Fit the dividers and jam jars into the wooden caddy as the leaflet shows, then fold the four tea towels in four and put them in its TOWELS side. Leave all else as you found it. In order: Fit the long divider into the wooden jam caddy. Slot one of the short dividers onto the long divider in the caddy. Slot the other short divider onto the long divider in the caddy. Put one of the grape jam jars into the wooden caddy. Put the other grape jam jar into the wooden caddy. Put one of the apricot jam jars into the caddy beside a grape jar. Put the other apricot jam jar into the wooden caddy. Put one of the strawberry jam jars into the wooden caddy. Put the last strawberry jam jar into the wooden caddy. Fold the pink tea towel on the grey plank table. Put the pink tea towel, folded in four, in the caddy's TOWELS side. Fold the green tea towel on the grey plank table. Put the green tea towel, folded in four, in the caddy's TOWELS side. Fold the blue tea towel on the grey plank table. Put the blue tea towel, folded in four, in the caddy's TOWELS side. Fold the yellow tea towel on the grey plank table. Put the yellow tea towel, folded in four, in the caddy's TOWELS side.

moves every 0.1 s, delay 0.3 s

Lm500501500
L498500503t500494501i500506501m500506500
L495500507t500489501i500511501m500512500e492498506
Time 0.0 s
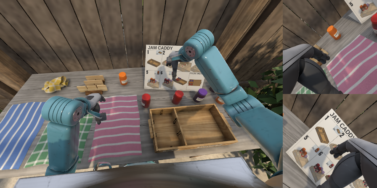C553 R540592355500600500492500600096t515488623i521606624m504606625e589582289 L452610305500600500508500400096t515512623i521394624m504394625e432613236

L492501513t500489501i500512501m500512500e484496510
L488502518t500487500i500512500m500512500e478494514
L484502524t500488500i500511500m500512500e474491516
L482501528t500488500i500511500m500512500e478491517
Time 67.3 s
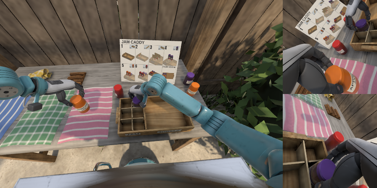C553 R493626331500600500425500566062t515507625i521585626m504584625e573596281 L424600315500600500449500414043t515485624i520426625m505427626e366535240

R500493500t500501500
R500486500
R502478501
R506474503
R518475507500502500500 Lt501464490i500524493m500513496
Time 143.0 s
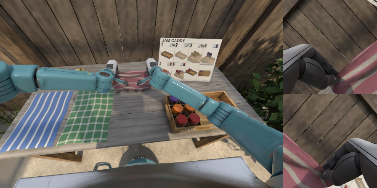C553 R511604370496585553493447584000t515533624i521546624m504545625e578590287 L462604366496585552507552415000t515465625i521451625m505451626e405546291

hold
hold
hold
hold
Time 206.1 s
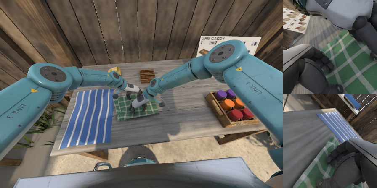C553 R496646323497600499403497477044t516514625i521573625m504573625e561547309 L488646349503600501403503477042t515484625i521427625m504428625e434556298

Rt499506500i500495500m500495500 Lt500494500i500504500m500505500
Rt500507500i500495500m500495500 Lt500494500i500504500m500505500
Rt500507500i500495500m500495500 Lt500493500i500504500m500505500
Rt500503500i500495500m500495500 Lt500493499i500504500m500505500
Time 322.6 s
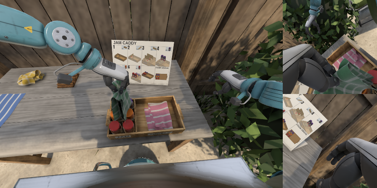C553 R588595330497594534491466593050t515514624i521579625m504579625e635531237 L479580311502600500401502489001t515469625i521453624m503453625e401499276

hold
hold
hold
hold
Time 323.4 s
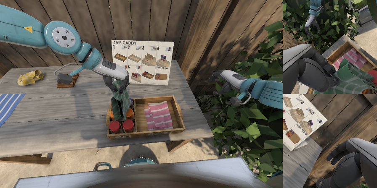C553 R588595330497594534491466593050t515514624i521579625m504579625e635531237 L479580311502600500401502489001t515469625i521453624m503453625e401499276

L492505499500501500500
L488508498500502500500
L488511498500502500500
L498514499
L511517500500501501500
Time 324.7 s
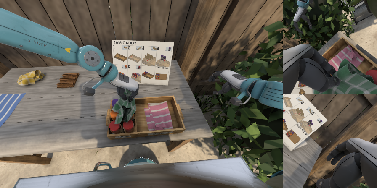C553 R588595330497594534491466593050t515514624i521579625m504579625e635531237 L489595311497600499400497492001t515469625i521453624m503453625e413503285

L525518502500500504500
L525519502500500504500
L525520501500499504500
L524520502500500504500e530516507
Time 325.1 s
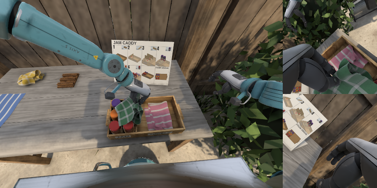C553 R588595330497594534491466593050t515514624i521579625m504579625e635531237 L499603311492600499401492492001t515469625i521453624m503453625e429505291

L524520501500500504500e526520507
L524520502500500504500e526522506
L524520502500500504500e525523505
L525520502500500504500e522527505
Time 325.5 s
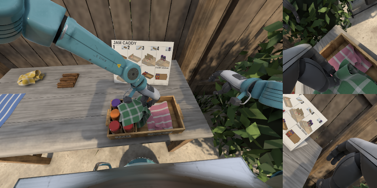C553 R588595330497594534491466593050t515514624i521579625m504579625e635531238 L509611312485599499401485492001t515469625i521453624m503453625e443509294

Re500501500 L524521501500500503500e520528504
L522523501500500503500e518531503
L522522502e516532502
L521523502500500502500e514536501
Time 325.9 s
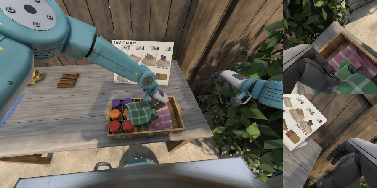C553 R588595330497594534491466593050t515514624i521579625m504579625e635531237 L519619313479598498403479492001t515469625i521453624m503453625e453519296

L522522502500500502500e514536498
L521522502500500502500e515538496
L519520501e512533494
L517516501e511529494
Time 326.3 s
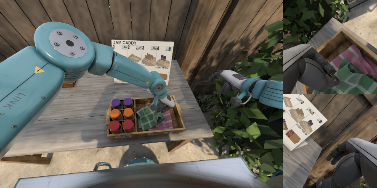C553 R588594330497594534491466593050t515514624i521579625m504579625e635531237 L528629313476597497403475492001t515469625i521453624m503453625e460533297

L513511501501500500500e509521494
L509508501e506514495
L504504501e503507498
hold
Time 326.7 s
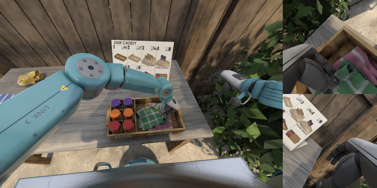C553 R588595330497594534491466593050t515514624i521579625m504579625e635531237 L536637314474597497404474492001t515469625i521453624m503453625e466547295

hold
hold
hold
L502501500
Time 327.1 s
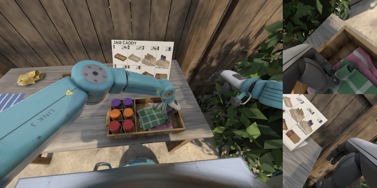C553 R588595330497594534491466593050t515514624i521579625m504579625e635531237 L537638314474597498404474492001t515469625i521453624m503453625e467551293

L504502500500500499500
L505503500e499510497
L504503501500500499500
hold
L501501500
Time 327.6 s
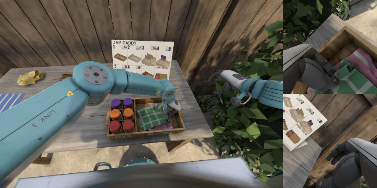C553 R588595330497594534491466593050t515514624i521579625m504579625e635531237 L539639314475597498404475492001t515469625i521453624m503453625e468552293

hold
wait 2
Lt504466486i498518491m502509495
Lt502481493i500501498m501497498
Lt501500499i500485501m500485500
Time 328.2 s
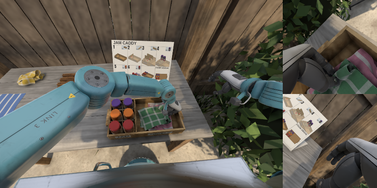C553 R588595330497594534491466593050t515514624i521579625m504579625e635531237 L539640314475597498403475492001t515469625i521453624m503453625e468555292

Lt501506500i500480501m501484501
Lt500510501i500480500m501484500
Li500488500m501483501
L504499499t500503500i500496500m501484500
Li500501500m501484501
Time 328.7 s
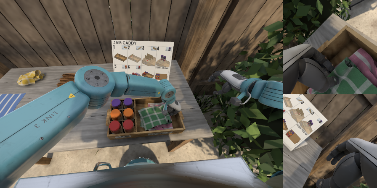C553 R588595330497594534491466593050t515514624i521579625m504579625e635531237 L539640314475597498403475492010t515467624i521442625m504444624e468555293

Lm500486501
hold
hold
hold
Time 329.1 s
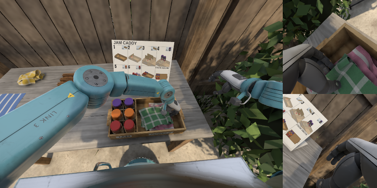C553 R588595330497594534491466593050t515514624i521579625m504579625e635531237 L538640315475597498403475491028t515475624i521431625m505433624e468555293

hold
Lm499492501
Lm499493501
hold
L505495499500500498500m499494501
L506489499501500497500e495497503
L506481500501500496500m500495501e489494505
L505473501501499494500m500495501e486486508
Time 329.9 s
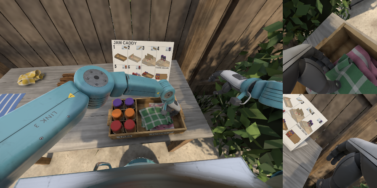C553 R588595330497594534491466593050t515514624i521579625m504579625e635531237 L538640314475597498404475491029t515475624i521432625m504429625e468555293

L502469500501497493500m500497501e492460508
L495469500500494493500m500505500e501437504
L489470502501492493500m500506499e506432498
L484472504501489494500m500505499e505437492
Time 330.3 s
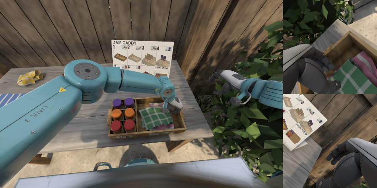C553 R588595330497594534491466593050t515514624i521579625m504579625e635531237 L540632314482598499402482490032t515475624i521432625m504425626e463552295

L481475505501488495500m500503499e503448489
L486484504500491497500e501469492
hold
hold
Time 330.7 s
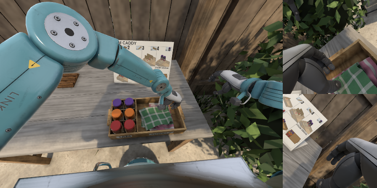C553 R588595330497594534491466593050t515514624i521579625m504579625e635531237 L535620315491600499403491477029t515475624i521432625m504431625e464526294

hold
hold
hold
R498501501500499500500t500497500i500502500m500503500 L497498500500498500500t500503500i500497500m500497500
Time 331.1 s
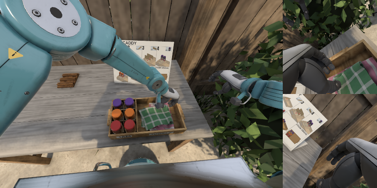C553 R588595330497594534491466593050t515514624i521579625m504579625e635531237 L533617316493600498404493472028t515475624i521432625m504432625e465518292

R496502502499498500500t500492500i500508500m500508500 L493496501501495499500t500509500i500491500m500491500
R492502502498497499500 L488494502501491499500t500514500i500486500m500486500
R490503503498496499500 L485492503501488499500t500516500i500484500m500484500
R489503504498496499500 L483491504501486499500
R490504504498496499500 L483490503500486498500
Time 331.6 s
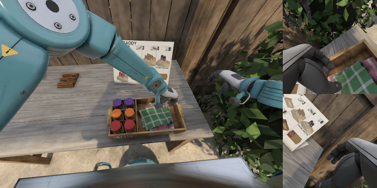C553 R587595330496594533489466594059t515510624i521584625m504584625e635532238 L531616316494600498406494467038t515480624i521426625m504426625e465515291

R488504504498496499500 L482490504500486498500e496483493
R487504504497495499500 L479489504501484499500e491484495
R486504505497495499500 L477489505501482499500e491484494
R485504505497494499500 L477489504501481499500e493484493
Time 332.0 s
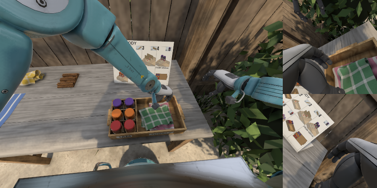C553 R583597331496595530483469594065t515507624i521587625m504587625e635535241 L524612318497600498414497449065t515493624i521413625m504413625e468506286

R485504505497494499500 L479490504501481499500e495486493
R485504505497494499500 L482493503501482499500e498489493
R486506505497495499500 L484497503501482500500e502493494
R486505506497495499500 L486499503500481500500e505495494
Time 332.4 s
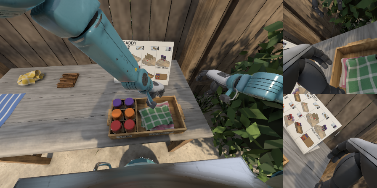C553 R577599333495597526475474593065t515507624i521587625m504587625e634541246 L515607320499600500429499429066t515494624i521413625m504413625e465500284

R485504506497494499500 L488500502500481500500e507497495
R485505505497494499500 L489501502500482500500e506498496
R485505505497494499500 L489501502501482500500e504500498
R486505505497495499500 L489502502500482500500e502501500
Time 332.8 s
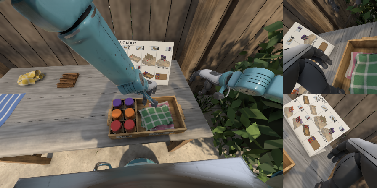C553 R571600335495598521468478592065t515507624i521587625m504587625e633547251 L509606321500600500451500413066t515494624i521413625m504413625e464496281

R485505505497495499500 L489501502500482500500e500501501
R485505505497495499500 L489501502500482500500e498502503
R485505505497494499500 L488501502500482501500e495504505
R486505505497494499500 L488501502500481501500e493505507
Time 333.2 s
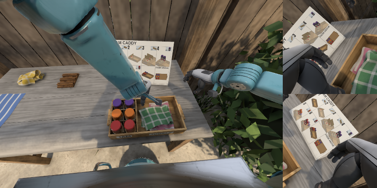C553 R565603337495599516460483590065t515507624i521587625m504587625e630553257 L504606322500600501475501403066t515494624i521413625m504413625e466496281

R485505505497494499500 L489501502500481500500e491507508
R485505505497495499500 L489500502501482500500e490508509
R486504505497495499500 L489501502501483500500e489509510
R488503505498495499500 L490501502501484500500e487510511
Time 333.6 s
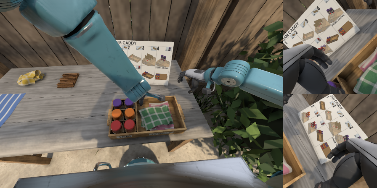C553 R558605339495599511452488587065t515507624i521587625m504587625e627557263 L499607323500600501502501400066t515494624i521413625m504413625e464498283

R490503503498496499500 L492501502500487500500e488510510
R493503502 L494501501500491500500e491508507
R495502502499498500500 L497500501500495500500e494505504
R498501501 Le497503502
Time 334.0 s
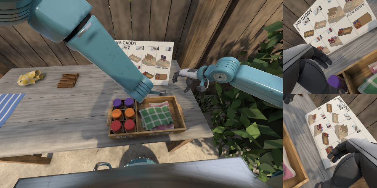C553 R553607341496600507446492584065t515507624i521587625m504587625e623561269 L495607323500600502526502403066t515494624i521413625m504413625e459501287

L500499501500499500500
L500500500
hold
hold
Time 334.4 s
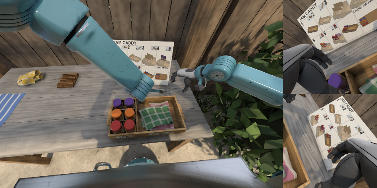C553 R551607341496600505444493583065t515507624i521587625m504587625e621562271 L494607324500600502532502405066t515494624i521413625m504413625e456503289

B500504500
B500511500
B500519500
B499528500
B499536500
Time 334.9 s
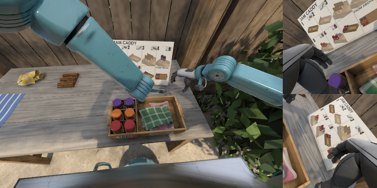C553 R551607341496600506444493583065t515507624i521587625m504587625e621562271 L493607324499600502533502406066t515494624i521413625m504413625e456504289

B499544500
B499550499
B499556499
B499560500
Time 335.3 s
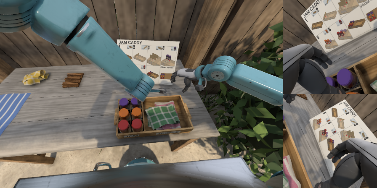C553 R551607341496600506444493583065t515507624i521587625m504587625e621562271 L493607324499600502533502406066t515494624i521413625m504413625e456504289

B499564500
B499567499
B498569499
B498570500
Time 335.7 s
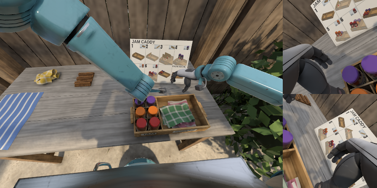C553 R551607341496600506444493583065t515507624i521587625m504587625e621562271 L494607324499600502533502406066t515494624i521413625m504413625e456504289

B499569500
B499568499
B499565499
B499561500
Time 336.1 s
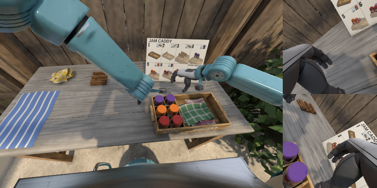C553 R551607341496600506444493583065t515507624i521587625m504587625e621562271 L494607324500600502533502405066t515494624i521413625m504413625e457504289

B499556500
B499551500
B499544499
B499537499
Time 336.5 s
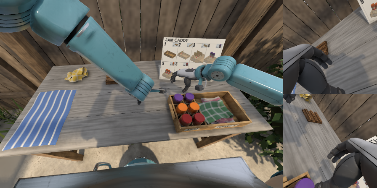C553 R551607341496600506444493583065t515507624i521587625m504587625e622562271 L494607324500600502533502405066t515494624i521413625m504413625e457504289

B499529500
B499521500
B500512500
B500504501
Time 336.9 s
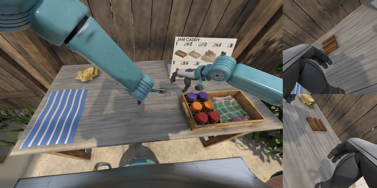C553 R551607341496600506444493583065t515507624i521587625m504587625e622562271 L494607324500600502533502405066t515494624i521413625m504413625e457504289

B501503508
B503506518
B505511530
L497500501 B507516541
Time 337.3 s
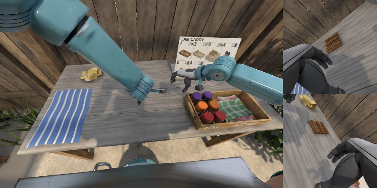C553 R551607341496600506444493583065t515507624i521587625m504587625e622562271 L494607324500600502533502405066t515494624i521413625m504413625e457504289

B508520551
B509523559
B510525566
B511527571
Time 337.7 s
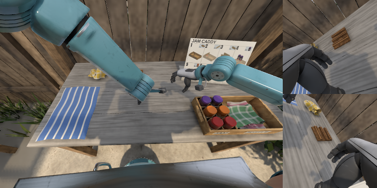C553 R551607341496600506444493583065t515507624i521587625m504587625e621562271 L493607324499600502533502406066t515494624i521413625m504413625e456504289

B512529575
B512530578
B512530578
B511529577
